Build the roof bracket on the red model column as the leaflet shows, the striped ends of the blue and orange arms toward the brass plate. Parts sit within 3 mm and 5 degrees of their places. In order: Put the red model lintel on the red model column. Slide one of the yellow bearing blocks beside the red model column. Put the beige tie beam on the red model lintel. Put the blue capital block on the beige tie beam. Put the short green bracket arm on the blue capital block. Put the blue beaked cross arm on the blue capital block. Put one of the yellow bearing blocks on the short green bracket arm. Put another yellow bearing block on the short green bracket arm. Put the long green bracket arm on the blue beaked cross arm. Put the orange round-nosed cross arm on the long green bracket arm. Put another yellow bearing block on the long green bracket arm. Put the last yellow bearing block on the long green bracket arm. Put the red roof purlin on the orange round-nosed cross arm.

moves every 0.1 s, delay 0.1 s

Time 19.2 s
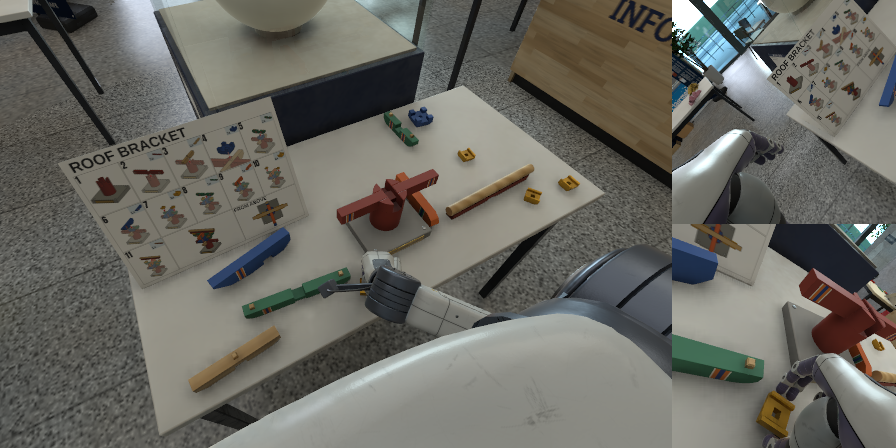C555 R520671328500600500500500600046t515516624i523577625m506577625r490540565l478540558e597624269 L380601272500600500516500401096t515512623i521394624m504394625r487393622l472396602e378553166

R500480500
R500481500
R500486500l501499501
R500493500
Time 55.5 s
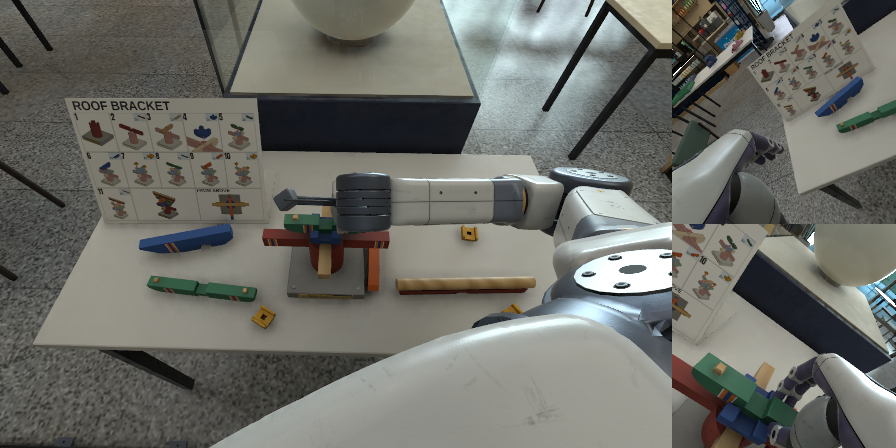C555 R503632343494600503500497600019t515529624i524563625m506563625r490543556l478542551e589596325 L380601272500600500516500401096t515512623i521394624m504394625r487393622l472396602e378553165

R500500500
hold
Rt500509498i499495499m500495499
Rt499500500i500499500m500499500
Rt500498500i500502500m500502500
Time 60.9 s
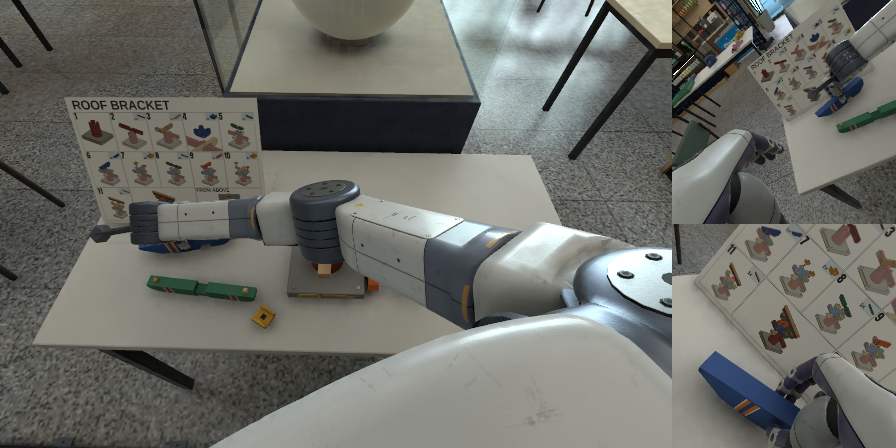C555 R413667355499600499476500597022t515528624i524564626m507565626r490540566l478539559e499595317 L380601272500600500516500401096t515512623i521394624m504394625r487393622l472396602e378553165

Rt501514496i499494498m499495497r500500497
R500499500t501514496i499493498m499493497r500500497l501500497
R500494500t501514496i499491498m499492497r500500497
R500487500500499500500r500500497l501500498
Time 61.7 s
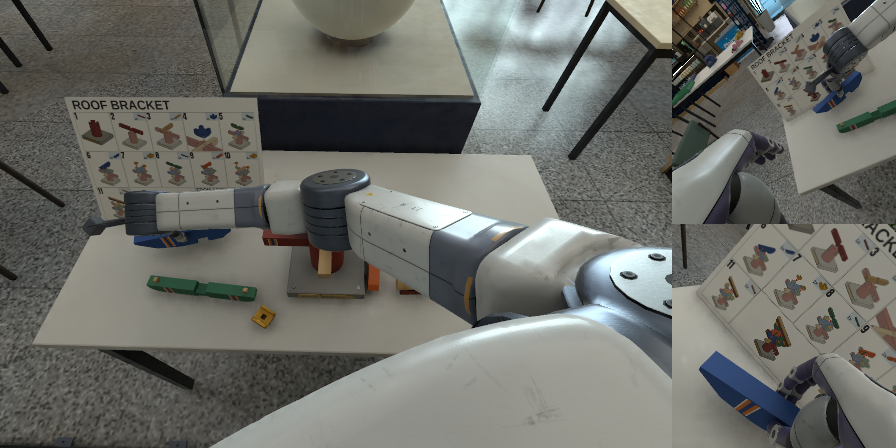C555 R414658354499600500471500596019t515530624i524564625m506564625r490540560l479539554e504593322 L380601272500600500516500401096t515512623i521394624m504394625r487393622l472396602e378553165

R528449493500480499500e547481535
R535451491500479499500e551482531
R541455490499479500500r499501499l500501499e556482528
R544460489499479500500e557482523
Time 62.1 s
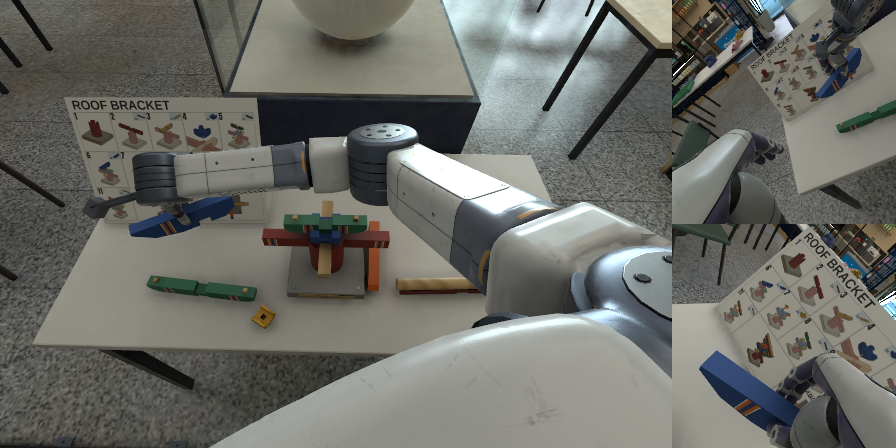C555 R423638352500600501448499585019t515530624i524564625m506564625r490541557l479540552e520585336 L380601272500600500516500401096t515512623i521394624m504394625r487393622l472396602e378553165

R547464488499479500500e559481518
R550467487499478499500r500502499l500501499
R552470487499478499500
R554473487499479499500
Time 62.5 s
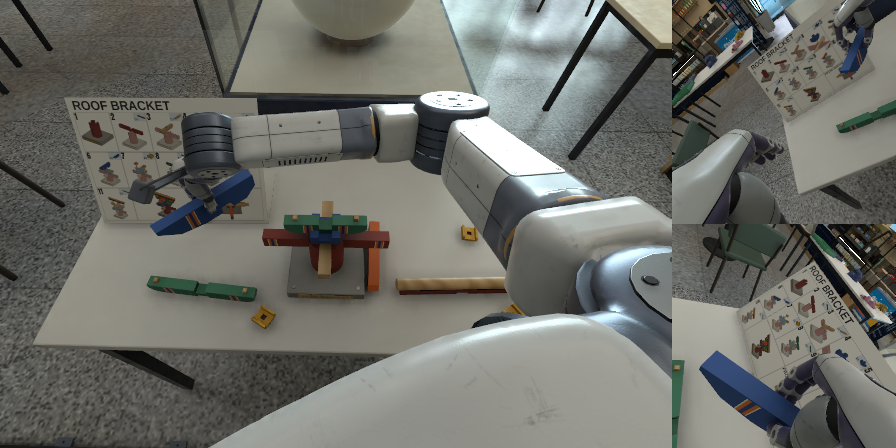C555 R441624348499600500426499568019t515530624i524564625m506564625r490542556l478541551e543578344 L380601272500600500516500401096t515512623i521394624m504394625r487393622l472396602e378553165

R554476487499479500500
R555478487499479500500
R556482486499479500500
R557485486500479500500
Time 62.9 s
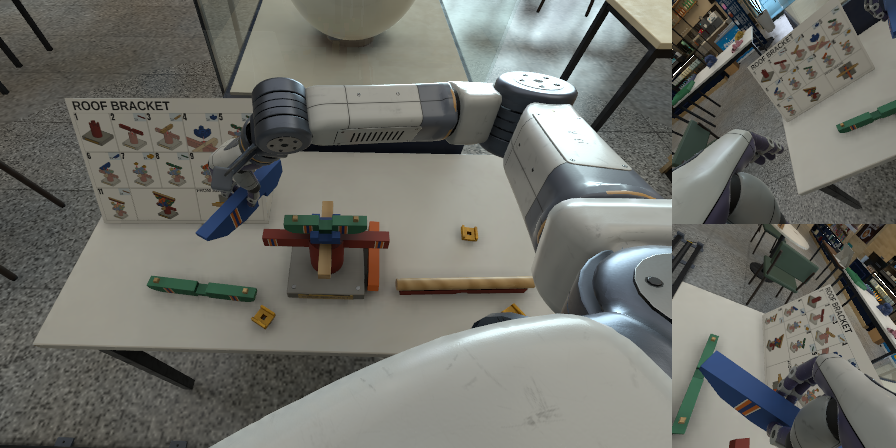C555 R462615343500600500410500544019t515530624i524564625m506564625r490543556l478542551e567572344 L380601272500600500516500401096t515512623i521394624m504394625r487393622l472396602e378553165

R558491485500479500500
R556497486499479500500
R548508488499481499500
R538516491499484500500
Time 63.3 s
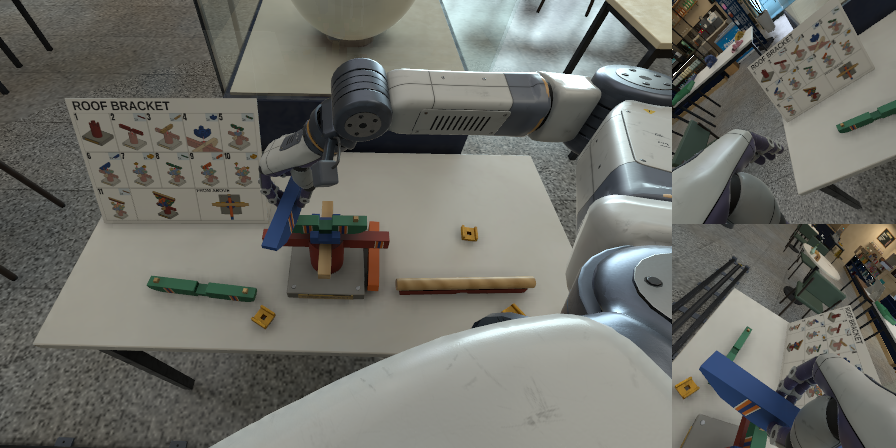C555 R485611338500600500402500518019t515530624i524564625m506564625r490543556l478542551e591566336 L380601272500600500516500401096t515512623i521394624m504394625r487393622l472396602e378553165

R524519494499489500500
R512516497499494500500
R503509499
Rt500515496
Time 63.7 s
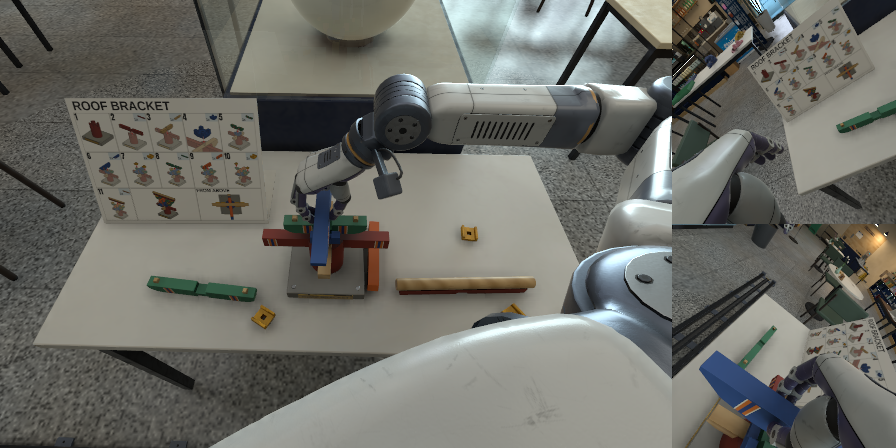C555 R495617335500600500400500501019t515530624i524564625m506564625r490543556l478542551e601565329 L380601272500600500516500401096t515512623i521394624m504394625r487393622l472396602e378553165

R500500501
hold
hold
R500503500501500500500
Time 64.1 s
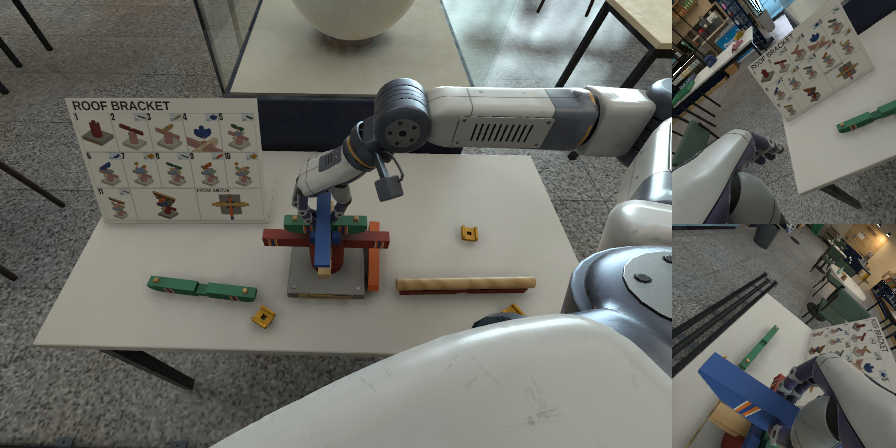C555 R496618335500600499400500501019t514530624i524564625m506564625r490543556l478542551e601566329 L380601272500600500516500401096t515512623i521394624m504394625r487393622l472396602e378553165

R501506500
R501509499501501500500
R501509499502501500500e500498500
R500507499e499498501
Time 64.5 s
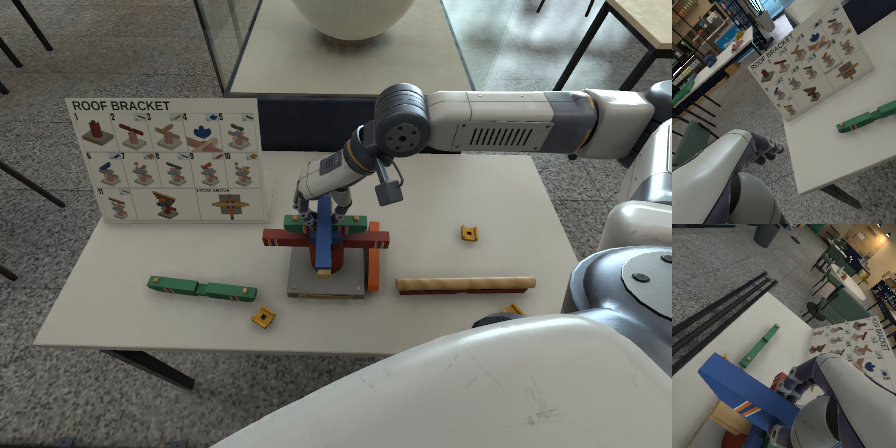C555 R496620335500600500400500501019t514530624i524564625m506564625r490543556l478542551e602566329 L380601272500600500516500401096t515512623i521394624m504394625r487393622l472396602e378553165

R500505500
R500506500500501500500
R500509500
R500513500
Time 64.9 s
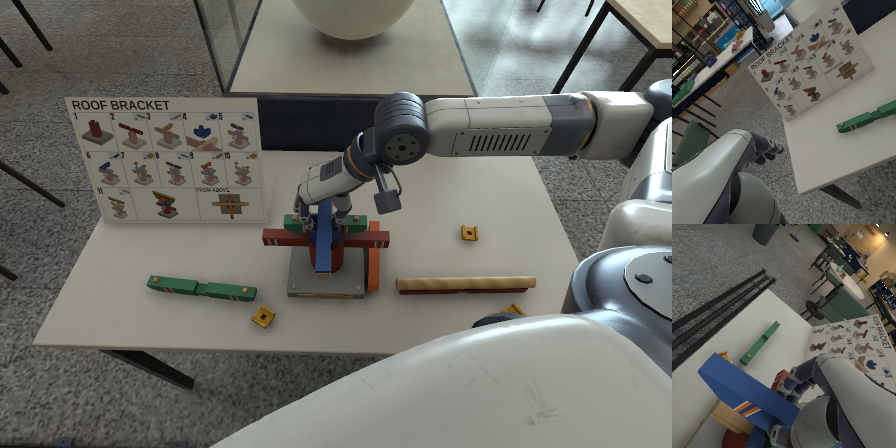C555 R496622335500600502400500502019t514530624i524564625m506564625r490543556l478542551e602566329 L380601272500600500516500401096t515512623i521394624m504394625r487393622l472396602e378553165

R500515500
R500513500
R500510500
R500505500
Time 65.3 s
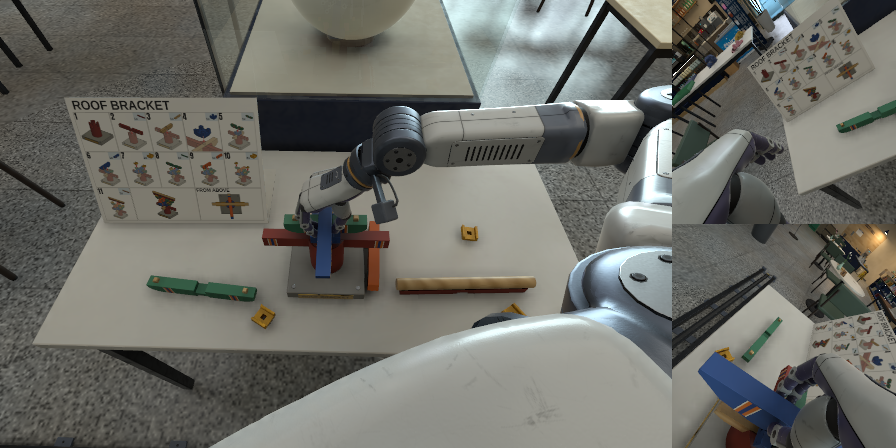C555 R496628335500600501400500503019t514530624i524564625m506564625r490543556l478542551e601568329 L380601272500600500516500401096t515512623i521394624m504394625r487393622l472396602e378553165

Rt502515495i499493498
hold
hold
R499501500t501508498i499496499m500496499
Rt499500500i500499500m500499500
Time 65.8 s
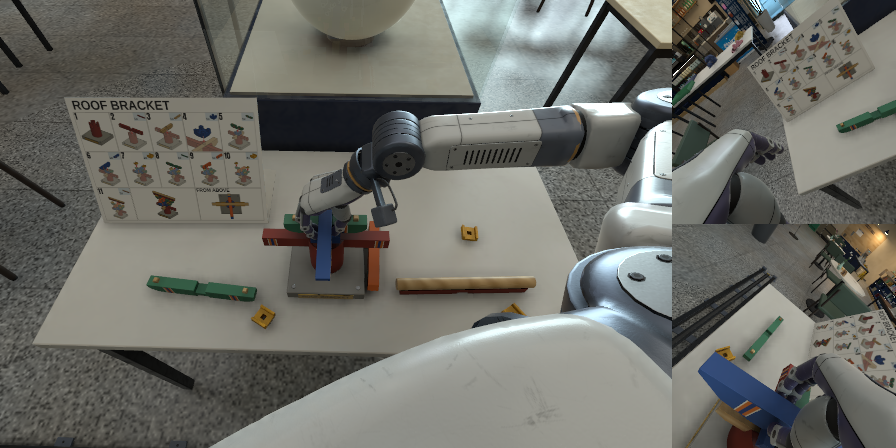C555 R496629335500600502400500503020t514529624i523564625m506564625r490543556l478542551e601568329 L380601272500600500516500401096t515512623i521394624m504394625r487393622l472396602e378553165

Rt500498500i500502500m500502500
Rt500496500i500505500m500505500
Rt500495500i500507500m500507500r500499502l500499501
Rt501495500m500505500r500497504l501497503
Rr500499505l500499504
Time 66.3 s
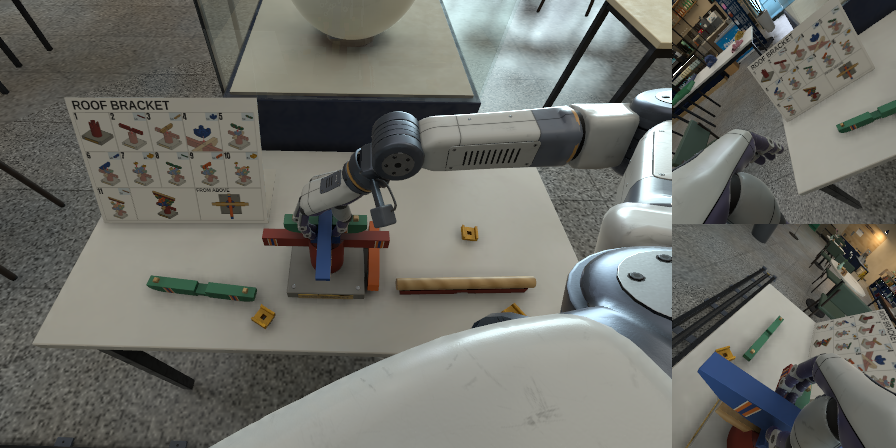C555 R496629335500600502400500503031t514524624i523570625m506570625r490542557l478541551e601568329 L380601272500600500516500401096t515512623i521394624m504394625r487393622l472396602e378553165

Rr500499503l500499503
R500497500r500500502l500501504
R500493500r500500502l501499504
R502485500t500498500i500502500m500502500r500500502l501499504
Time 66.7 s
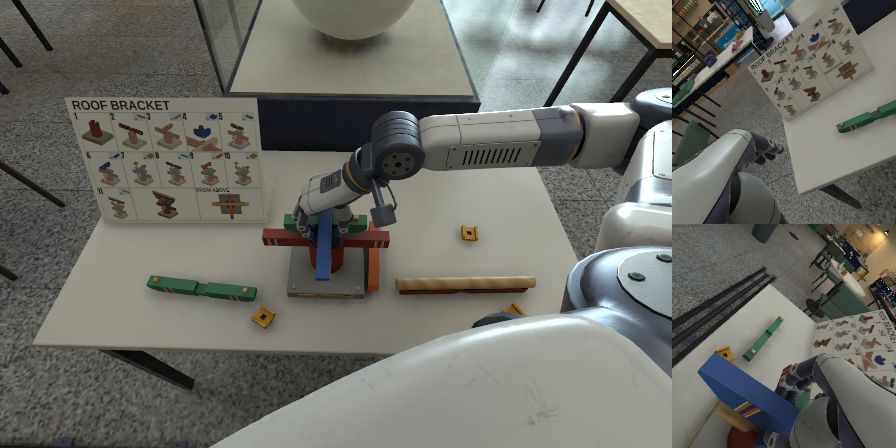C555 R496628335500600501400500503034t515522624i524571625m506571625r490541561l478540556e601568329 L380601272500600500516500401096t515512623i521394624m504394625r487393622l472396602e378553165

R504475499r500500502
R511471497500498500500t500493500i500507500m500507500r500500502
R522472495500496500500r500500502
R536481492499494500500t500494500i500506500m500506500r500500502
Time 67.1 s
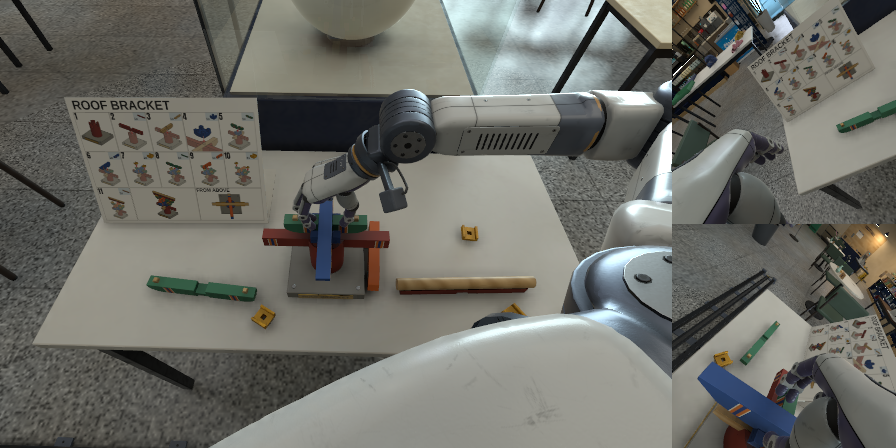C555 R499619334500600502400500501043t515518624i524576625m506576625r490541564l479539559e603565328 L380601272500600500516500401096t515512623i521394624m504394625r487393622l472396602e378553165

R546492489499493500500
R553503487499492500500r500499501
R554510486500491500500
R554514487500492500500
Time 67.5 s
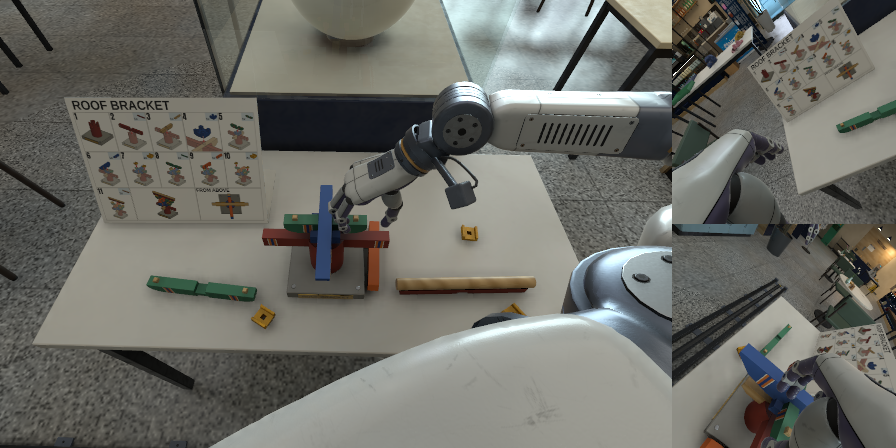C555 R516617330500600501400500492052t515514624i524580625m506580625r490540566l479539560e616558315 L380601272500600500516500401096t515512623i521394624m504394625r487393622l472396602e378553165

R553516487499492500500
R552518488499492499500
R552520488500491499500
R551522488500491500500e511485467
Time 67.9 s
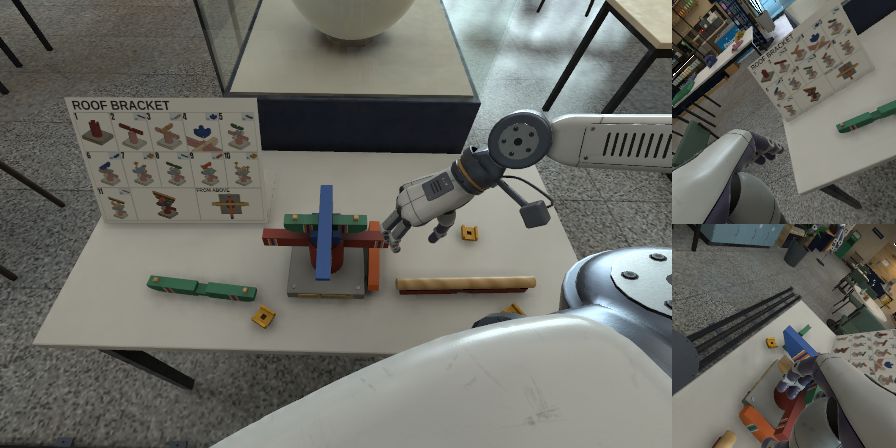C555 R537623326500600501402500481052t515514624i524580625m506580625r490540566l479539560e627548298 L380601272500600500516500401096t515512623i521394624m504394625r487393622l472396602e378553165

R551523488500492500500
R551524488500492500500
R551525488500492499500
R549526489499491499500
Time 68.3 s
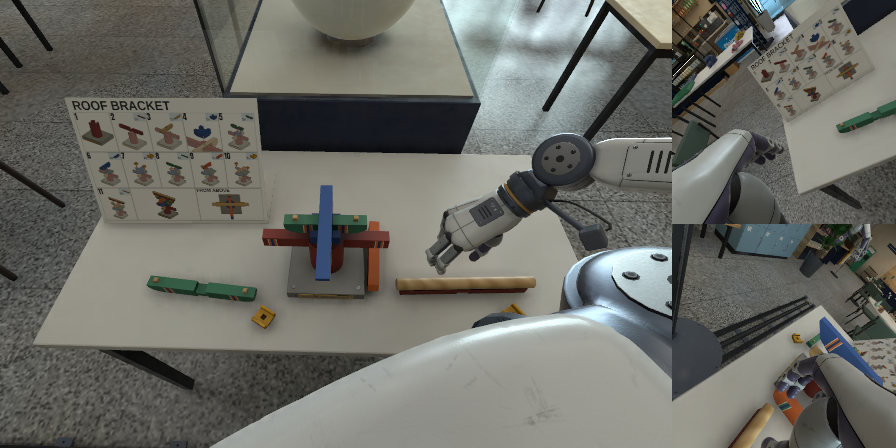C555 R557632321499600501404499470052t515514624i524580625m506580625r490540566l479539560e631543286 L380601272500600500516500401096t515512623i521394624m504394625r487393622l472396602e378553165

R549527488499491499500
R548529489500491500500
R547530489500492500500
R545532489500492499500
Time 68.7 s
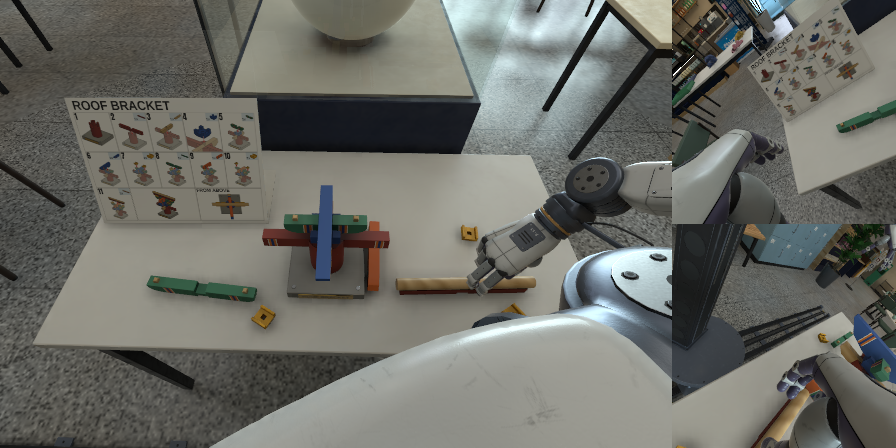C555 R576643317499600500409499460052t515514624i524580625m506580625r490540566l479539560e632541281 L380601272500600500516500401096t515512623i521394624m504394625r487393622l472396602e378553165

R542536490500492499500
R535538492500492499500
R526538494500494500500
R516531496500496499500
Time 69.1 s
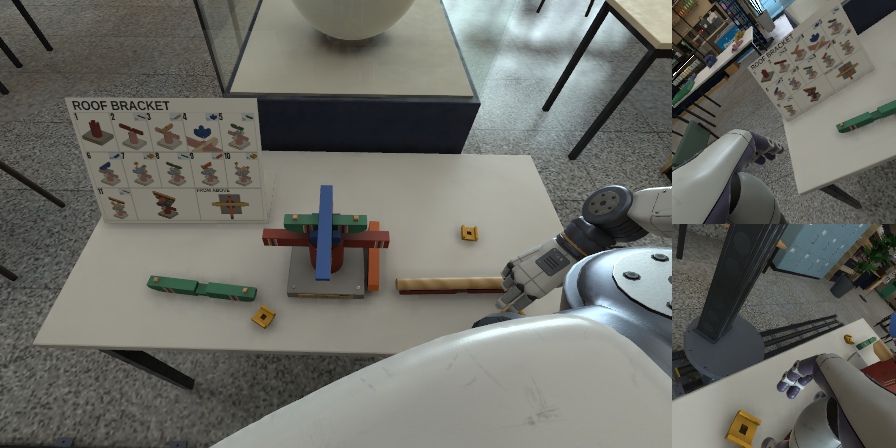C555 R592657313499600500413500450052t515514624i524580625m506580625r490540566l479539560e632544284 L380601272500600500516500401096t515512623i521394624m504394625r487393622l472396602e378553165

R509522498500497499500
R503512500
R500505500
hold
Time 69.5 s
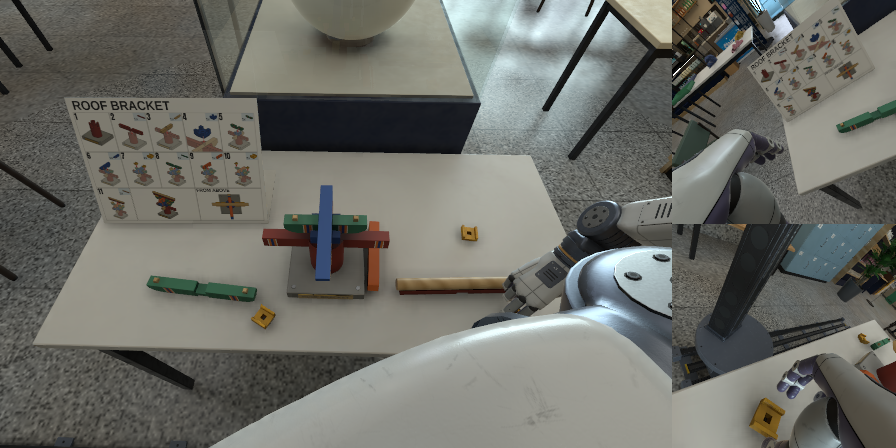C555 R595665313500600500415500447052t515514624i524580625m506580625r490540566l479539560e630548290 L380601272500600500516500401096t515512623i521394624m504394625r487393622l472396602e378553165

R500500500
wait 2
R500503500
R500507500
R500512500
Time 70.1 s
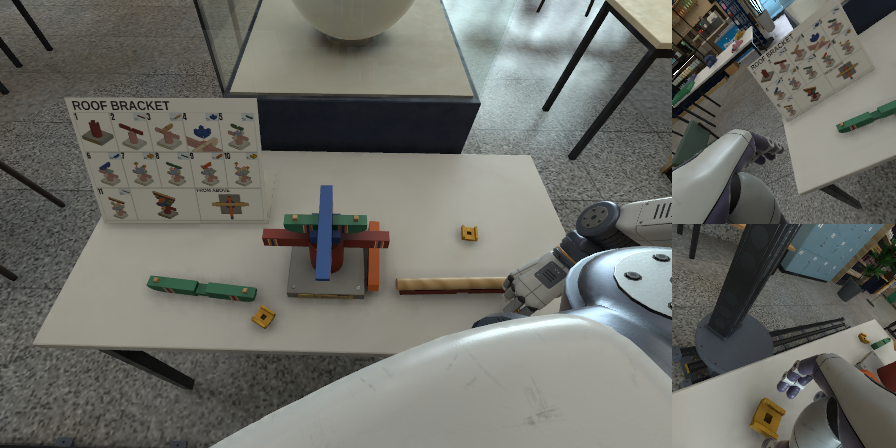C555 R595665313500600500415500448052t515514624i524580625m506580625r490540566l479539560e630548291 L380601272500600500516500401096t515512623i521394624m504394625r487393622l472396602e378553165

R500515500
R500514500
R501510500
R501505500
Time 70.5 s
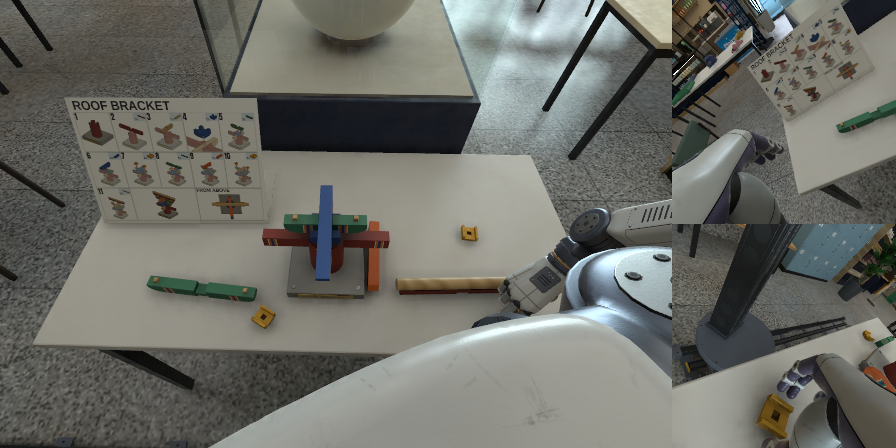C555 R595671313500600500415500448052t515514624i524580625m506580625r490540566l479539560e628551295 L380601272500600500516500401096t515512623i521394624m504394625r487393622l472396602e378553165

hold
hold
Rt500506500i500494500m500494500
Rt500512500i500488500m500488500
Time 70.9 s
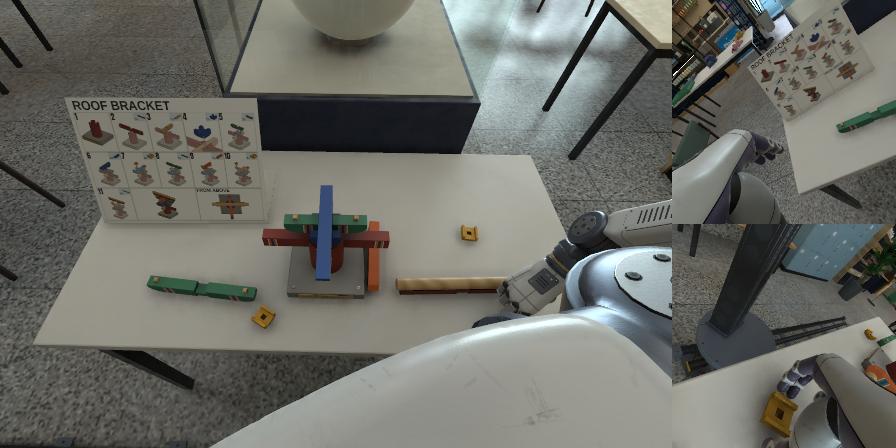C555 R595672313500600500415500448052t515514624i524580625m506580625r490540566l479539560e628552296 L380601272500600500516500401096t515512623i521394624m504394625r487393622l472396602e378553165

Rt500504500i500495500m500495500
Rt500505500i500498500m500498500r500500499l500500499
Rt501511498i500496499m500496498r500500497l500500498
Rt502518496i499492498m500492497l501500497
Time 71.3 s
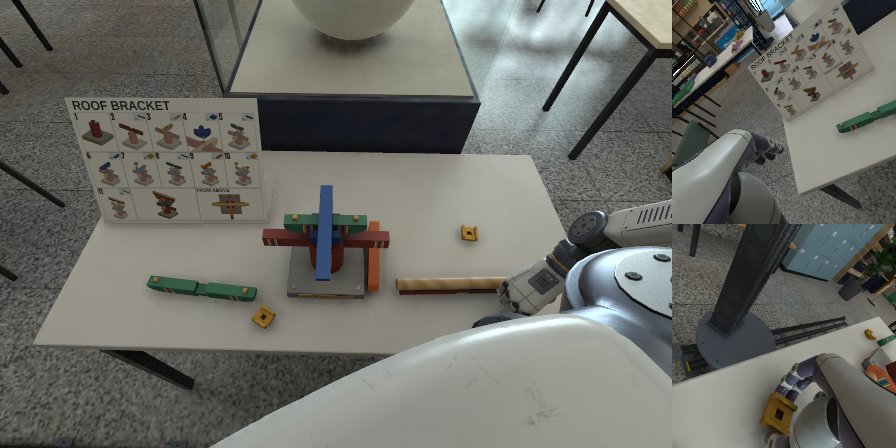C555 R595672313500600500415500448036t515522624i524573625m506573625r490540565l479539559e628551296 L380601272500600500516500401096t515512623i521394624m504394625r487393622l472396602e378553165

Rr500500497
Ri499492498m500492498r500500497l501501497
Rt501514497r500500497
R500495500r500500497l500500498
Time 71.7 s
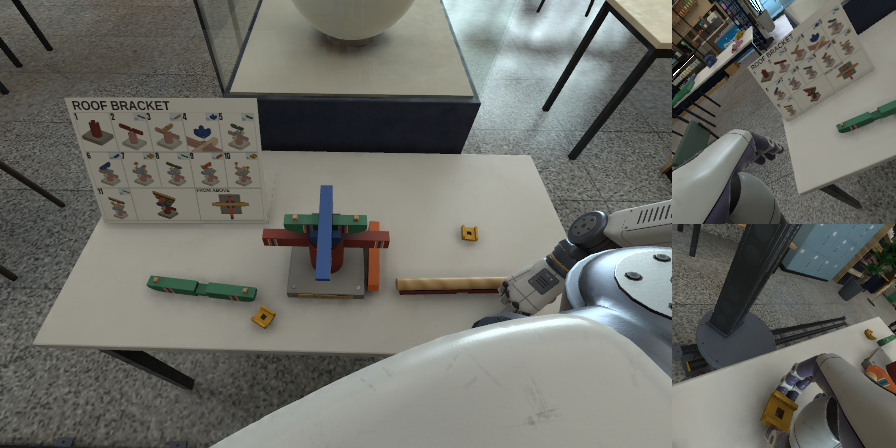C555 R595672313500600500415500448031t515525624i523571625m507571625r490540561l479540555e628551296 L380601272500600500516500401096t515512623i521394624m504394625r487393622l472396602e378553165

R499488500i499492499r500500497l500500498
R495476501500497501500
R490466503500494501500r500501498l500501498
R481459507500490500500
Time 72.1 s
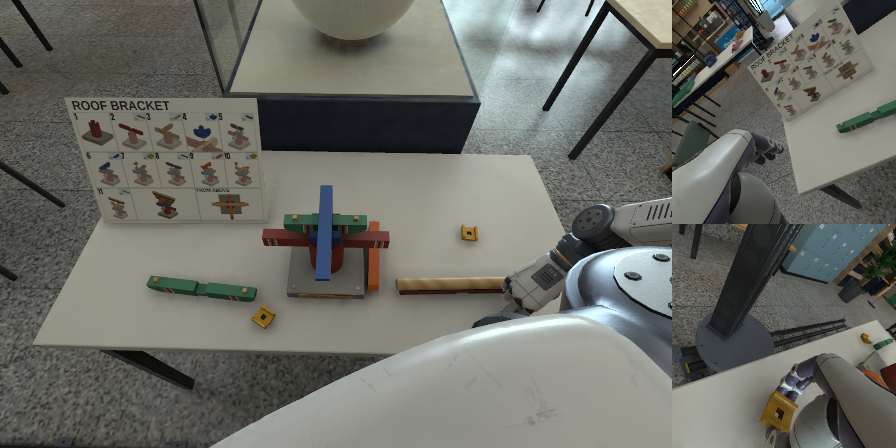C555 R594666313499600500416499446031t515524624i523571625m507571625r490540558l479540553e629549292 L380601272500600500516500401096t515512623i521394624m504394625r487393622l472396602e378553165

R472457511500487499500e503493488
R464460514500485500500t500515496r499501499l500501499
R459462516500484500500
R456466517499484500500
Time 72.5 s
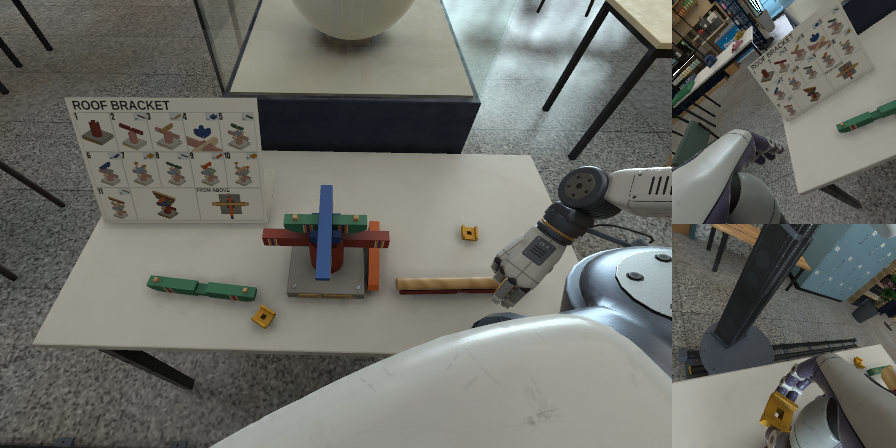C555 R583649317500600500427500432031t515525624i523571625m507571625r490541557l478541552e631546287 L380601272500600500516500401096t515512623i521394624m504394625r487393622l472396602e378553166

R453468518499483500500r500502499
R452470518500484500500
R451471518500484500500
R451472519500484500500
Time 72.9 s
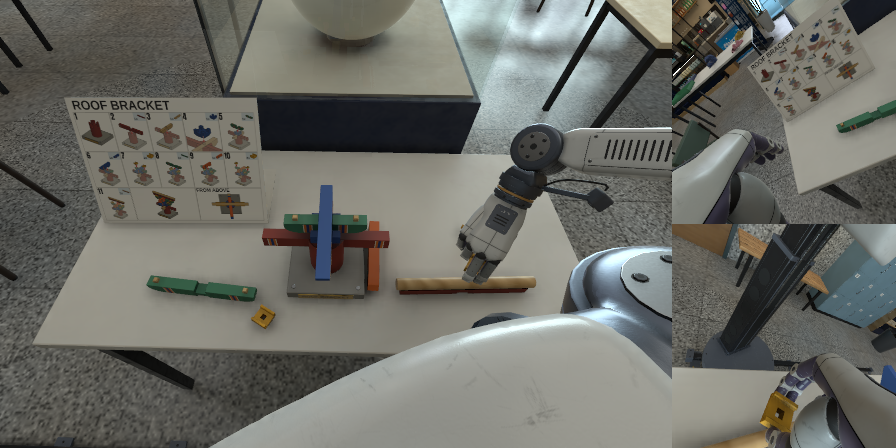C555 R565637324500600500444500417031t514525624i523571625m507571625r490543556l478541551e628550296 L380601272500600500516500401096t515512623i521394624m504394625r487393622l472396602e378553165

R450474519500484500500
R450475520500484500500
R449476519499484500500
R449477519500484500500e460510547
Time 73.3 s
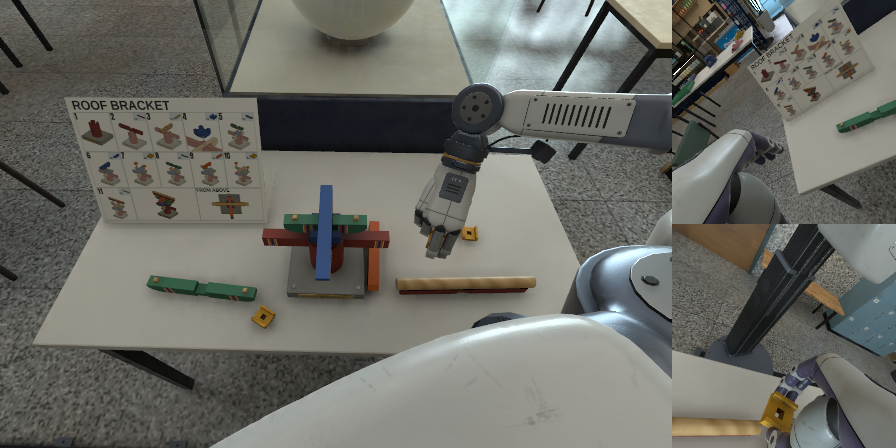C555 R545626331500600500463500407031t514525624i523571625m507571625r490543556l478541551e618556313 L380601272500600500516500401096t515512623i521394624m504394625r487393622l472396602e378553165

R448478519500484500500e453506547
R448480520500484500500
R449483519500484500500
R453490517500485501500
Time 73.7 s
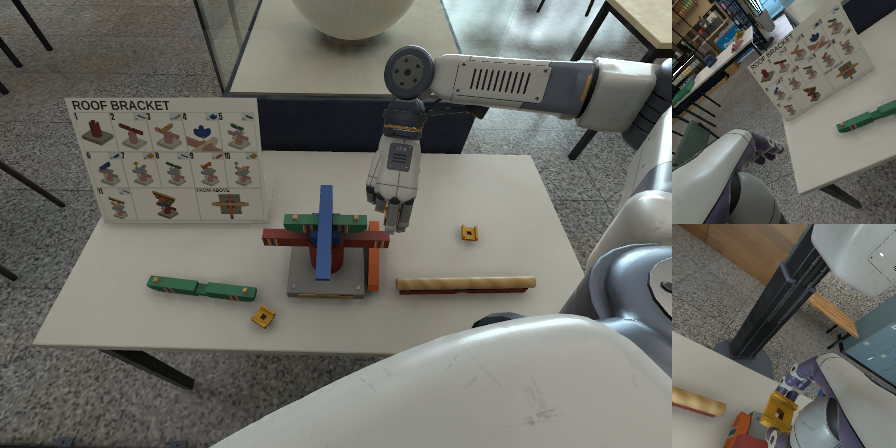C555 R525618338500600500484500401031t514525624i523571625m507571625r490543556l478541551e601560331 L380601272500600500516500401096t515512623i521394624m504394625r487393622l472396602e378553165

R461497514500488501500t502515496m499493498
R474503510500492500500
R486506506501496500500
hold
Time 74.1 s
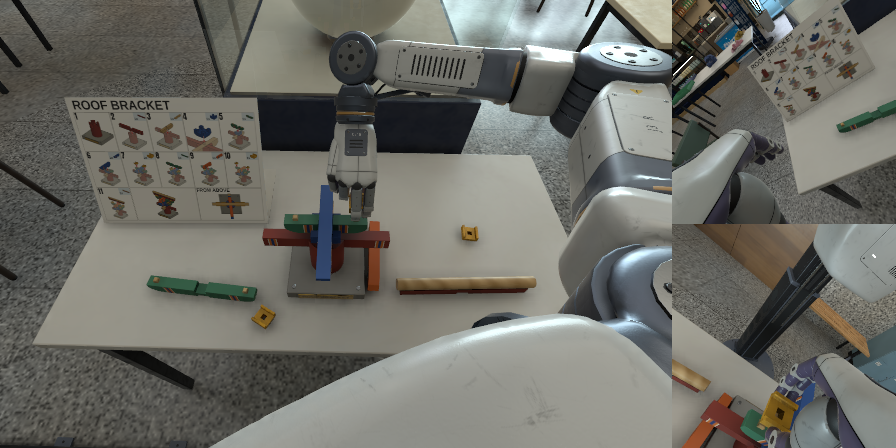C555 R511617343500600500499500400031t515525624i523571625m506571625r490543556l478541551e583562341 L380601272500600500516500401096t515512623i521394624m504394625r487393622l472396602e378553165

hold
hold
hold
hold
R500506500500499499500
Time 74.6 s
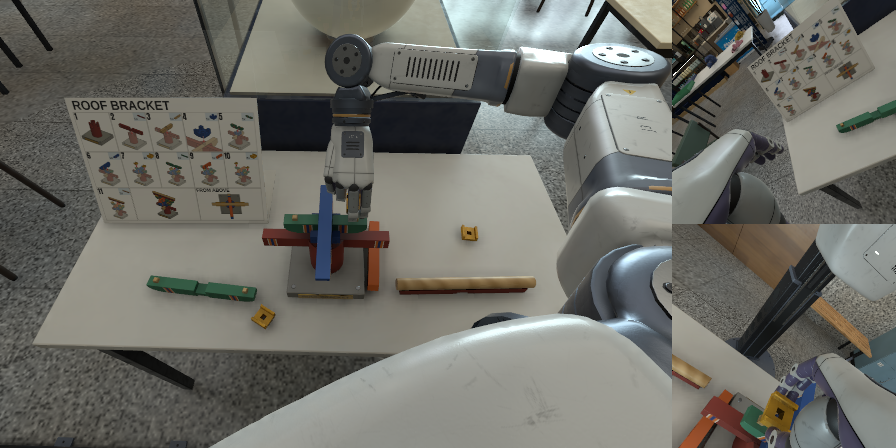C555 R510618343500600500500500400031t515525624i523571625m506571625r490543556l478541551e582562341 L380601272500600500516500401096t515512623i521394624m504394625r487393622l472396602e378553165

R500511500499499498500
R500516500499499497500
R499515501499499497500
R500512500500499498500
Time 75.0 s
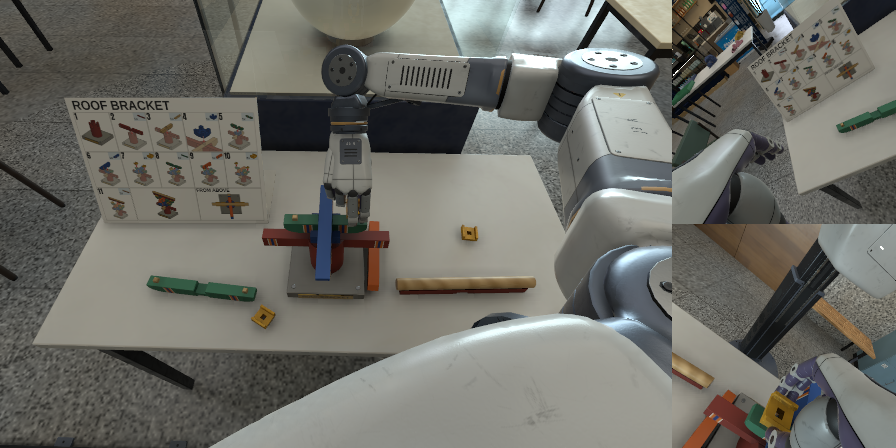C555 R511622343503600499501499400031t515525624i523571625m506571625r490543556l478541551e580564342 L380601272500600500516500401096t515512623i521394624m504394625r487393622l472396602e378553165

R500507500e498498501
R500505499e498498501
R500505500500501500500
R499505500
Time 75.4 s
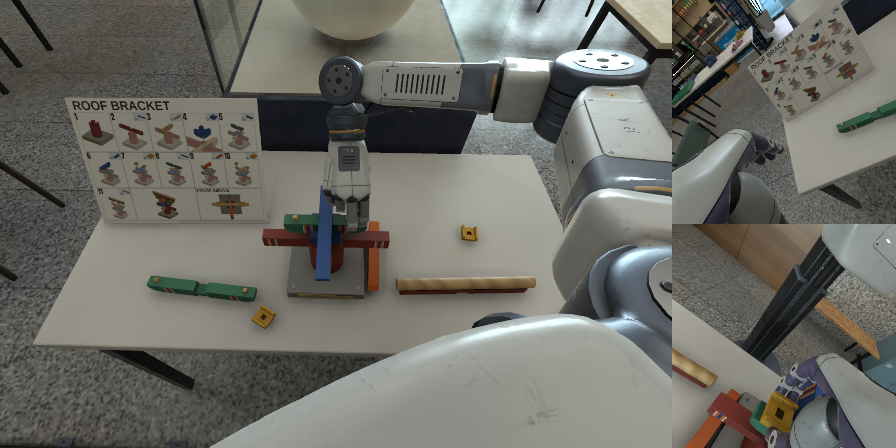C555 R511625343504600499502499400031t515525624i523571625m506571625r490543556l478541551e579564342 L380601272500600500516500401096t515512623i521394624m504394625r487393622l472396602e378553165

R499505500
hold
hold
hold
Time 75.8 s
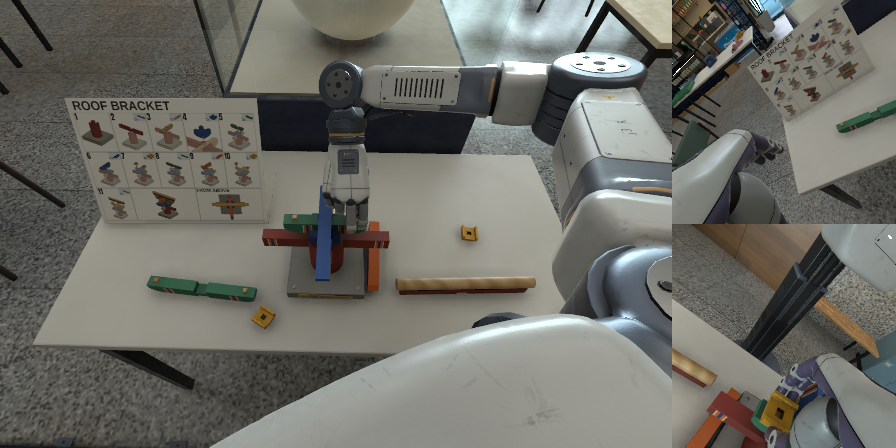C555 R510627343504600499501499400031t515525624i523571625m506571625r490543556l478541551e579565342 L380601272500600500516500401096t515512623i521394624m504394625r487393622l472396602e378553165

R500501500t500508498i500496499m500497499
Rt500501500i500500501m500499500
Rt500498500i500502500m500502500
Rt500496500i500504500m500504500
Rt500494500i500506499m500506500r500499502l500499502
Rt500494500m500504500r500500504l500499504
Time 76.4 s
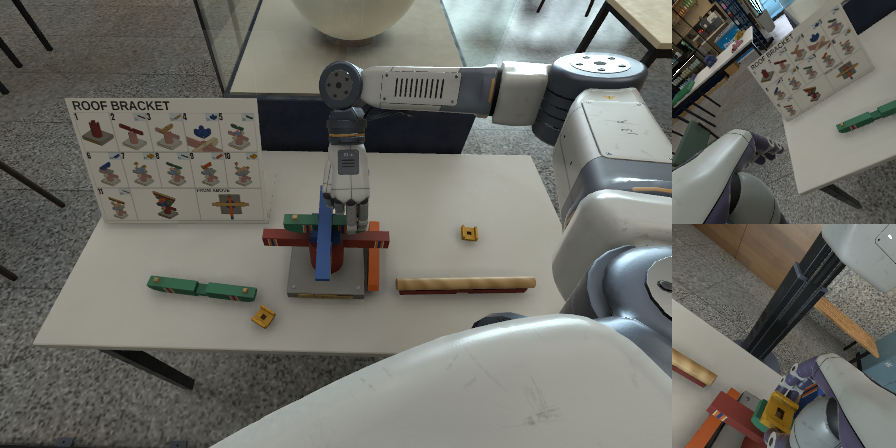C555 R510627343504600499501499400036t515522624i523573626m506573625r490543556l478541551e579565342 L380601272500600500516500401096t515512623i521394624m504394625r487393622l472396602e378553165

Ri500502500r500499503l500499503
Rr500498506l501499505
R500497500
R500492500r500499505l501499504
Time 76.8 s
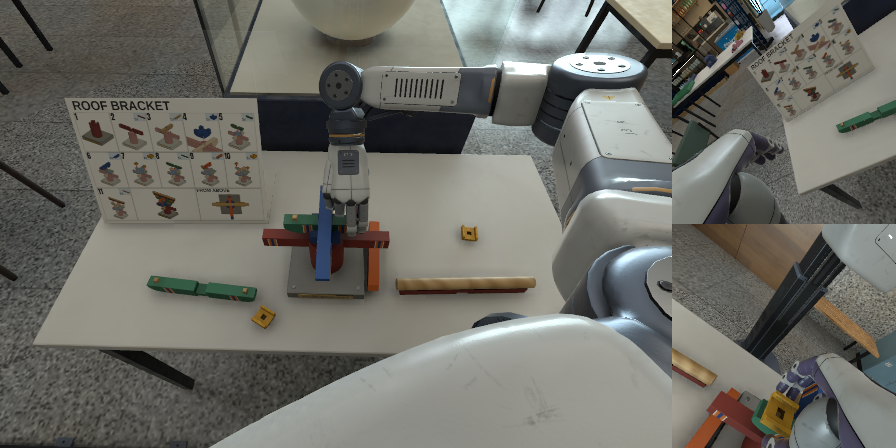C555 R510627343504600499501499400046t515516624i523578625m506577625r490541561l478540555e579565342 L380601272500600500516500401096t515512623i521394624m504394625r487393622l472396602e378553165

R502484501500502500500t500499501i500501500m500502501r500500502l500500502
R504476501500505500500r500500502
R511473503500509500500t500498500i500502500m500503500
R520477506500514500500i500502500
